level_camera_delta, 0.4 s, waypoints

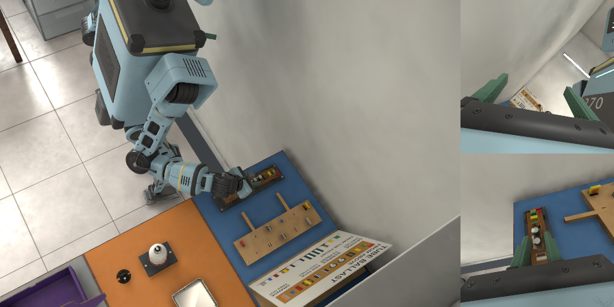R 299 1598 709, 68 60 41, 52 0 -86, 27. L 74 1434 1255, 70 -49 -52, -71 -54 -45, 110. Base. Camera 2464, 11 88 45, 99 -13 0

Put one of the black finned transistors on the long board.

R524436452498499503508 L500499500500500500500 B500500500
